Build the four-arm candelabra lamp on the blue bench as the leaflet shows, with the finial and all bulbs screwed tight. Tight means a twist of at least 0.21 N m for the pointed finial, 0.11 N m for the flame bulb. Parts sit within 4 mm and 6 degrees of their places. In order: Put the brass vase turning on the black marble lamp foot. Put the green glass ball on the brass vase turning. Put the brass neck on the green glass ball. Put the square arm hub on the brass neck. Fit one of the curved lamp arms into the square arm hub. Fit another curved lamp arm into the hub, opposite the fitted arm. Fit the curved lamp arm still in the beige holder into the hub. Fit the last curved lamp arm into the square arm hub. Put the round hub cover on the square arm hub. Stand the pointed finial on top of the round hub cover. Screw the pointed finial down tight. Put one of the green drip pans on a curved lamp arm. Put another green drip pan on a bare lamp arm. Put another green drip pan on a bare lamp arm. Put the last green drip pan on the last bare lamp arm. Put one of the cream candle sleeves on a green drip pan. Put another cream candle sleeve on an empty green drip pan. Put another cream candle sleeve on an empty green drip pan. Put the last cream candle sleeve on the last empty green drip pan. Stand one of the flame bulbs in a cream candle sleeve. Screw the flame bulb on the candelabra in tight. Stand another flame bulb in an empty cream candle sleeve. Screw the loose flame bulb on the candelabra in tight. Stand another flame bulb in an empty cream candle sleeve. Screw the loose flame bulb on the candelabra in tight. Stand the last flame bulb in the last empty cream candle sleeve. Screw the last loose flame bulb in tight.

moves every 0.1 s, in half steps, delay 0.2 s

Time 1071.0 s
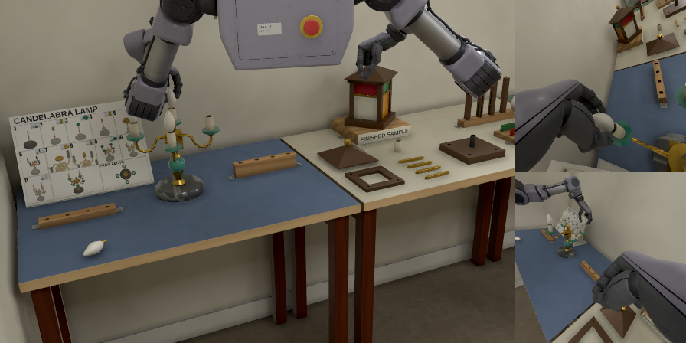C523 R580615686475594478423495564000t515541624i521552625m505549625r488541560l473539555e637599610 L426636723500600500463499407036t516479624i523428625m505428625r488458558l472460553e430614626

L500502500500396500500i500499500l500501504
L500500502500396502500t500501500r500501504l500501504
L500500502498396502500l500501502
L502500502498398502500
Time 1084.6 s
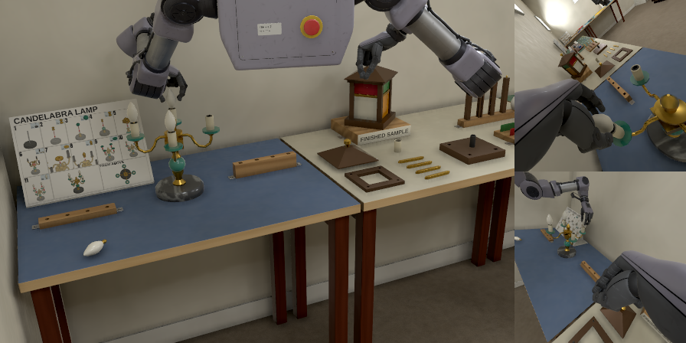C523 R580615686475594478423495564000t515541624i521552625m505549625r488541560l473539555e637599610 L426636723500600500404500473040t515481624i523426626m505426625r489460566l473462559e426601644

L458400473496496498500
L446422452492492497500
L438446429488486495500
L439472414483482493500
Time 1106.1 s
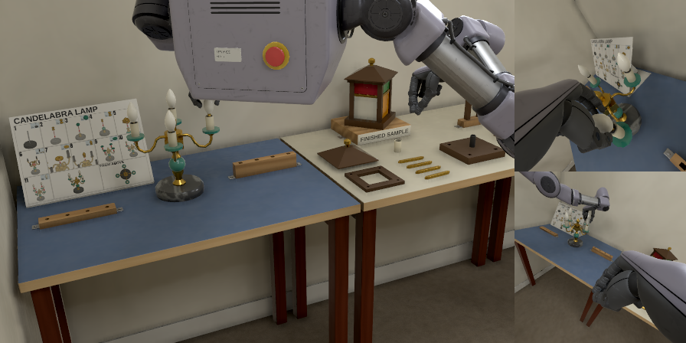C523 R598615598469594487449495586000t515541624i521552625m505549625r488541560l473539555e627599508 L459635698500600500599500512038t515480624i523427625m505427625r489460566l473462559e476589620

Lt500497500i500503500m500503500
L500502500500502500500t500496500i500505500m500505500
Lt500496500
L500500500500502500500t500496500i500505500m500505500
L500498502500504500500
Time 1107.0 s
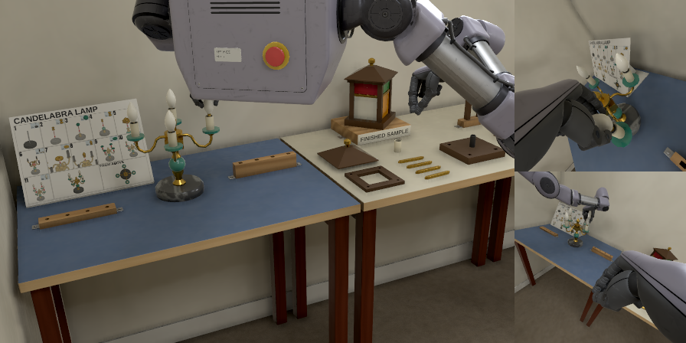C523 R598615599469594487449495586000t515541624i521552625m505549625r488541560l473539555e627599508 L459635698500600500600500508028t515476624i522433625m505433625r489460566l473462559e476591618

L500500500500594500500t501488497i500506498m500506498r500500497
L500500500500610500500t500490498i500505499m500506499r500500497l500500498
L500500500502614502500t500489498i500506499l500500498
L498500500502612500500t500487497i499507499m500507498r500500497l500500498
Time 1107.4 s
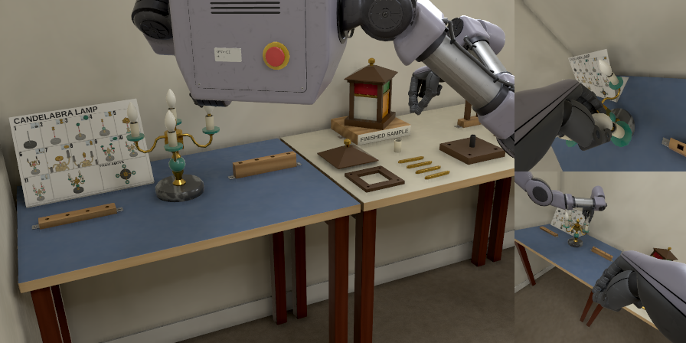C523 R598615598469594487449495586000t515541624i521552625m505549625r488541560l473539555e627599508 L460635698501600500591499458026t516474624i522434625m505433625r489460562l473462556e471605607

L498502498500614500500t500485496l500499498
L498500498500616500500r500499497l500499498
L498500498502612498500l500499498
L498502498500614498500
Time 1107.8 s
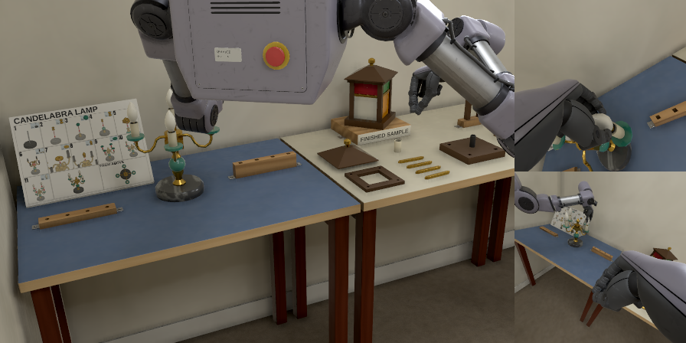C523 R599615598469594487449495586000t515541624i521552625m505549625r488541560l473539555e627599508 L460635698499600500522500402025t515474624i522434625m505434625r489460558l473462553e456613598

L498502500500612498500r500499499l500499499
L496500500500614498500
L496500500500614498500
L496500500498612498500r500499499l500499499
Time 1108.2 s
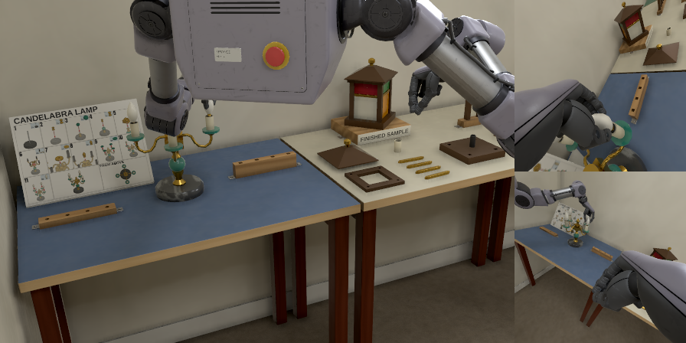C523 R598615598469594488449495586000t515541624i521552625m505549625r488541560l473539555e627599508 L460635698499600500452500412025t515474624i522434625m505433625r488459557l472461552e439608602

L496500500498610498500
L496500500498600498500
L496500502498586498500
L498500500498572500500
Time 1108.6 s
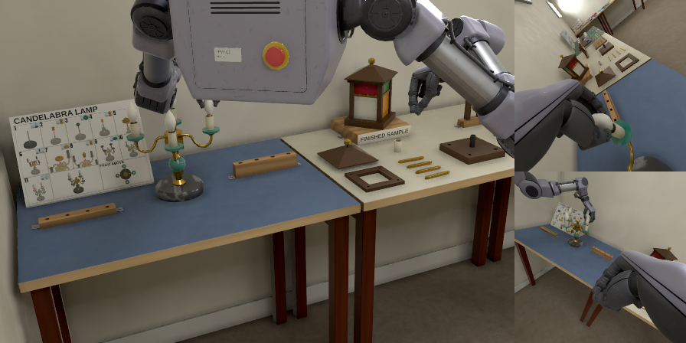C523 R598615598470594487449495586000t515541624i521552625m505549625r488541560l473539555e627599508 L459635698499600501404500473025t515474624i522434625m505433625r488458556l472460551e440594616

L500498498498544500500
hold
hold
L500500500t499491498i500505498m500505498
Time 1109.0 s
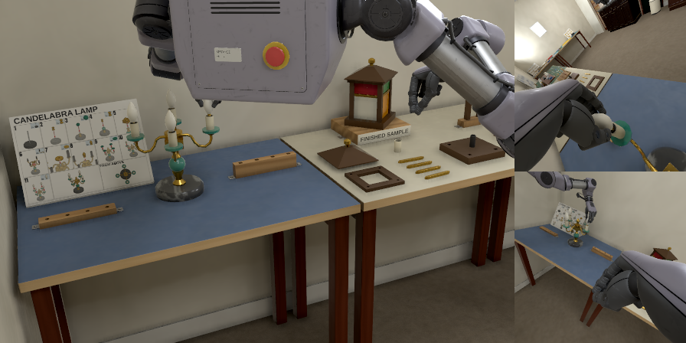C523 R598615599470594487449495586000t515541624i521552625m505549625r488541560l473539555e627599508 L459635698500600500401500515025t515474624i522434625m505433625r488457556l472460551e446582626

hold
hold
Lt500494499i500503500m500504499
L500500500500498500500t500498500i500501500m500501500
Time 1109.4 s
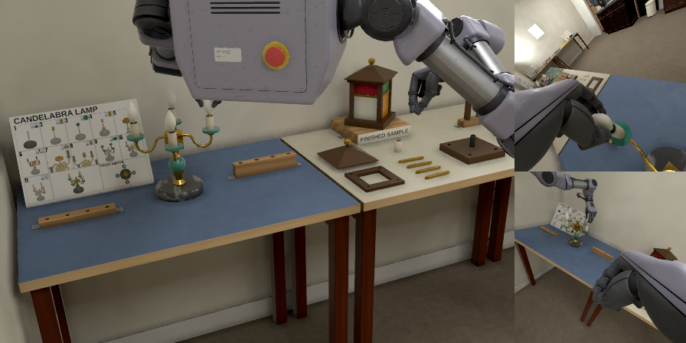C523 R598615598469594487449495586000t515541624i521552625m505549625r488541560l473539555e627599508 L459635698500600500401500515026t514474624i522434625m505433625r488457556l472460551e446582626

L500500500500494500500t501500500i500499500m500499500
L500500500500484500500t501500500
L498502502500456500500t500501500i500499500m500499500
L500502500500426500500i500499500m500499500
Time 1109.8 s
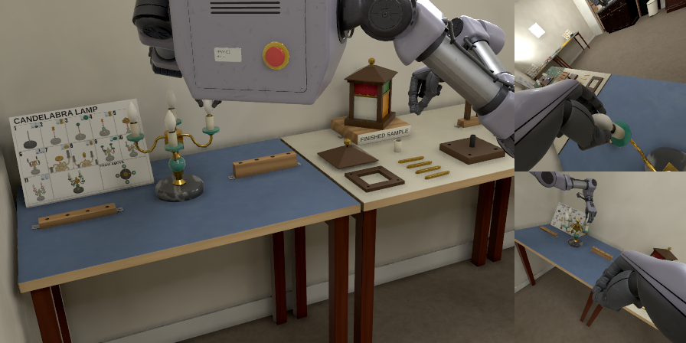C523 R598615599469594487449495586000t515541624i521552625m505549625r488541560l473539555e627599508 L459635698500600500401500512028t515475624i522433625m505432625r488457556l472460551e445584625

L502502498500408500500t500503500i500497500m500497500
L502500498502396500500i500496500m500496500
L502500500502388498500t500503500i500496500m500496500
L502500500502384498500m500498500r500502505l500501504
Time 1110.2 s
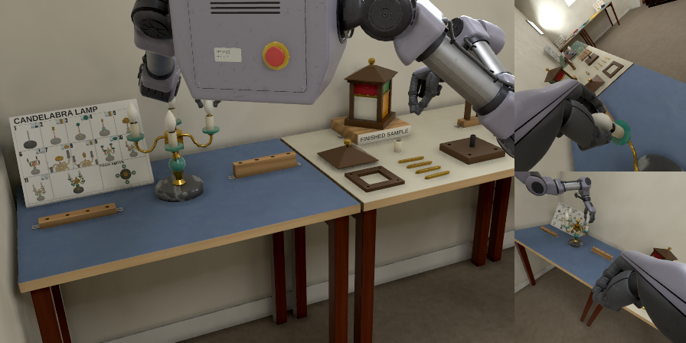C523 R598615598469594487449495586000t515541624i521552625m505549625r488541560l473539555e627599508 L459635698499600499409499459032t515477624i523430625m505430625r488457556l472460551e437601610

L502500502502386500500r500501505l501503505
L502500502502386500500r500501505l501502506
L502500502502384500500r500501506l500501504
L500500502500386502500l500500503
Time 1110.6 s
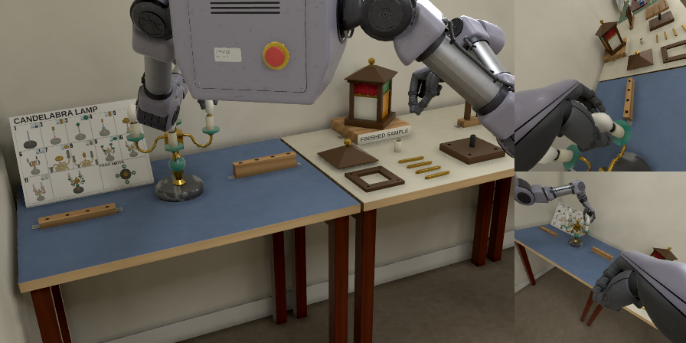C523 R598615598469594487449495586000t515541624i521552625m505549625r488541560l473539555e627599508 L459635698500600499468500405037t515479624i523427625m505427625r488459560l473462555e445612598

L500500502500386502500l500500502
L502500502500388502500
L502500502498386504500r500500501l500500501
L500498502498386504500
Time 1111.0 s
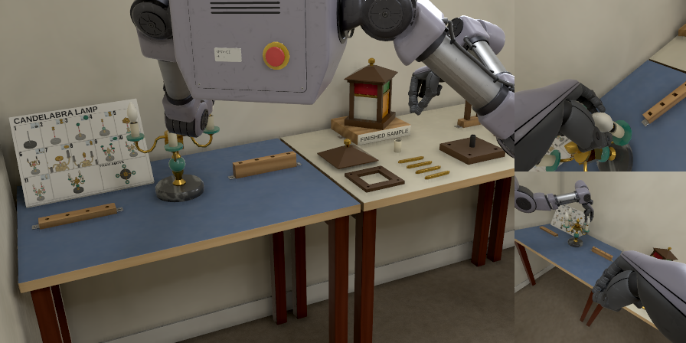C523 R598615598470594487449495586000t515541624i521552625m505549625r488541560l473539555e627599508 L459635698502600500548499412037t515479624i523427625m505427625r489460565l473462559e463612600

L500498502498386502500
L500498500498386502500
L500496500498410504500
L500496498498454504500
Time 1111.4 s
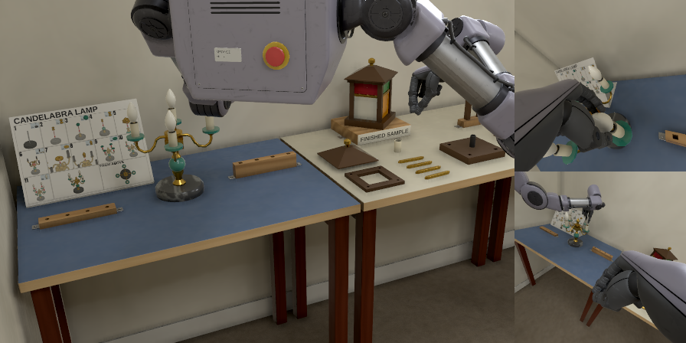C523 R598615598470594487449495586000t515541624i521552625m505549625r488541560l473539555e627599508 L459635698502600501597499476037t515479624i523427625m505427625r489460566l473462559e474597614

hold
hold
hold
hold
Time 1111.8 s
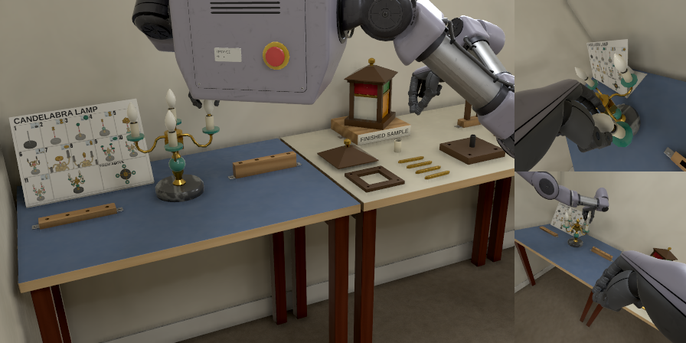C523 R598615598469594487449495586000t515541624i521552625m505549625r488541560l473539555e627599508 L459635698500600500600500506037t515479624i523427625m505427625r489460566l473462559e476591618

L500500502t500498500i500501500m500502500
L500500504t500495500i500505500m500505500
L500500504500502500500m500505500
Lt500496500i500505500m500505500
L500500500500504500500t501499500i500500499m500501500
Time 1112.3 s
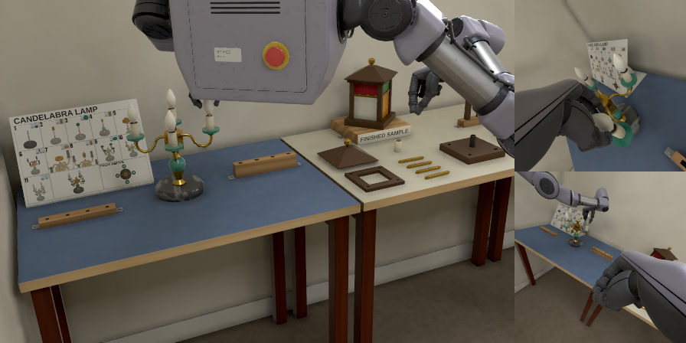C523 R598615599469594487449495586000t515541624i521552625m505549625r488541560l473539555e627599508 L459635699500600500600500506032t515476624i523430625m505430625r489460566l473462559e476591619

L498500500500506500500t501494499i500502500m500502499r500500499l500500499
L500500500500514500500t501488497i500504499m500504498r500500497l500500497
L500500500500528500500t501485496i500506499m500506498
L500502500500562498500r500500497
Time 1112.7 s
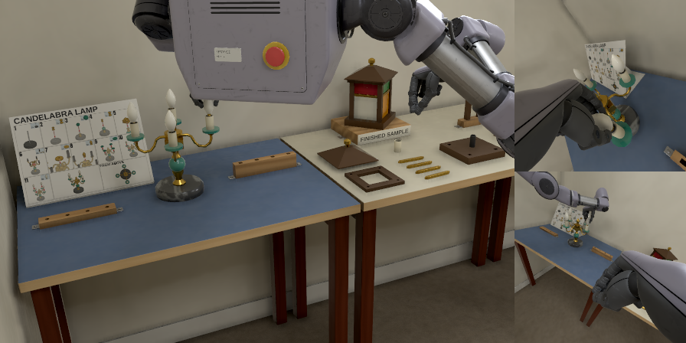C523 R598615598469594487449495586000t515541624i521552625m505549625r488541560l473539555e627599508 L459635699500600500600500502028t515475624i522432625m505432625r489460566l473462559e476592618

L500502500500592498500t501485497i499507499m500507498r500500497l500500498
L500500500502610500500m500508498l500500498
L500500500502616500500r500500497l500500498
L498502498502612500500t501485496m500507498r500500497l500499498
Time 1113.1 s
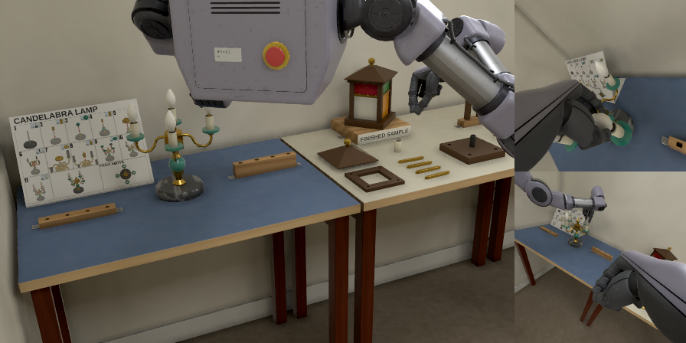C523 R598615598469594487449495586000t515541624i521552625m505549625r488541560l473539555e627599508 L460635699500600499588499453025t515473624i522433625m505433625r489460562l473462556e470606606

L498502498500612500500
L500502498500612500500t501487496i500505498m500505498r500499498l500499498
L500502500500614498500t501489497i500504498r500499498l500499498
L498502498500614498500m500504498
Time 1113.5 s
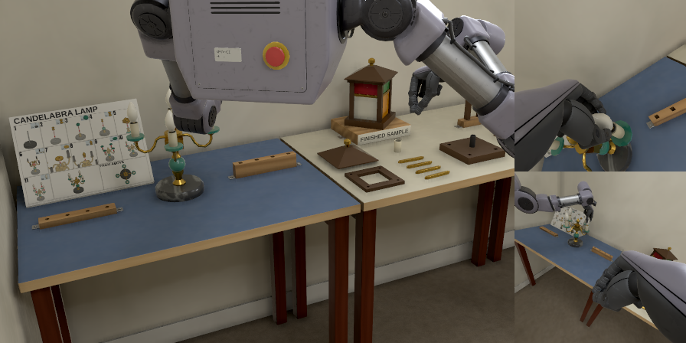C523 R599615598469594487449495586000t515541624i521552625m505549625r488541560l473539555e627599508 L460635698499600500526500403025t515474624i522434625m505433625r489460558l473461553e455613598

L498500498500614498500t501486497i500506499m500506498r500499499l500499499
L498500498500614498500t500485496l500499499
L498500500498614498500m500507498r500498499
L498500500498612498500
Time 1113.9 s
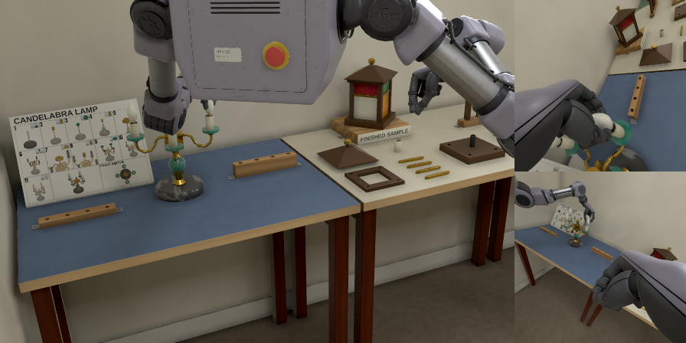C523 R598615598469594488449495586000t515541624i521552625m505549625r488541560l473539555e627599508 L459635698499600500447499415025t516473624i522433625m505433625r488459557l472460552e438607603

L498500500498608496500
L498500500498594496500
L498500500498574498500
L500500500498562500500
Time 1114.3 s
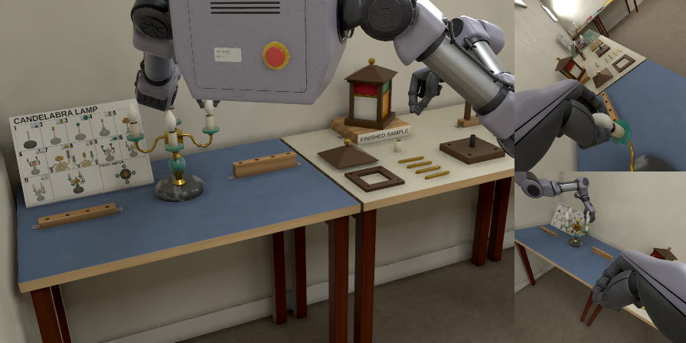C523 R598615598469594488449495586000t515541624i521552625m505549625r488541560l473539555e627599508 L459635698499600500402499478025t515473624i522433625m505433625r488457556l472460551e440593618

L500500500498552500500
L502500498498530500500
hold
hold
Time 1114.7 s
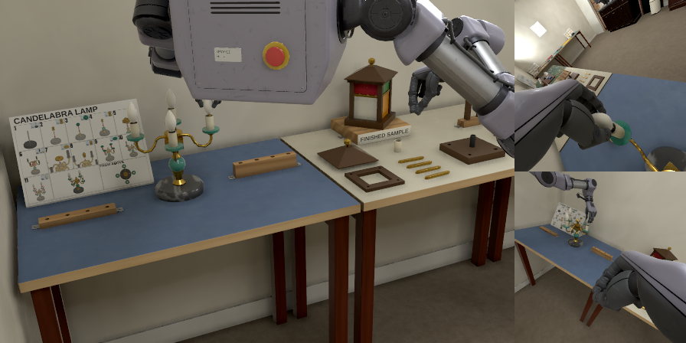C523 R598615599470594487449495586000t515541624i521552625m505549625r488541560l473539555e627599508 L459635698500600500402500519025t515473624i522433625m505433625r488457556l472460551e448577629

hold
L500500500500500500500
Lt500487497
Lt500494499i500503499m500503499
L502500500500498500500t500501500i500499500m500499500
L500500502500494500500
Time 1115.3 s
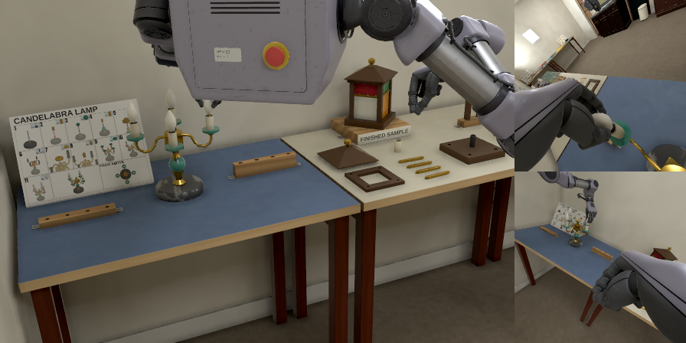C523 R598615598469594487449495586000t515541624i521552625m505549625r488541560l473539555e627599508 L459635698500600500402500521025t515473624i522433625m505433625r488457556l472460551e448577629

L500500500500490500500i500499500m500499500
L500500502500470500500t500500499i500499500m500499500
L500502500500448500500t500501500i500498500m500498500
L500502498500432500500t500505500i500495500m500495500r500501502l500501501
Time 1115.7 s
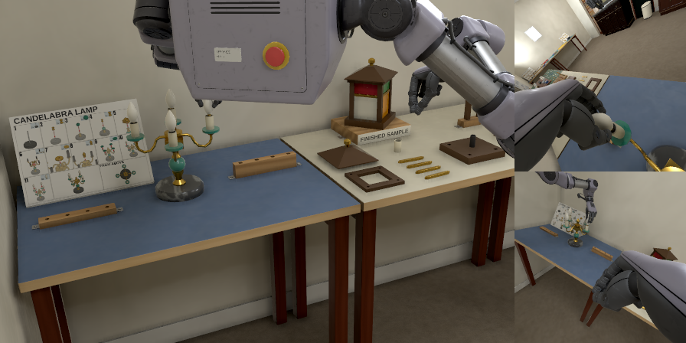C523 R598615599469594487449495586000t515541624i521552625m505549625r488541560l473539555e627599508 L459635698500600500401500515029t515475624i522432625m505432625r488457556l472460551e446582626

L502500498500420500500i500495500r500501505l500501504
L502500500500406498500t500503500i500497500r500501505l501502505
L502502500502400498500r500501505l501502506
L500502500502398500500r500501505l500501504
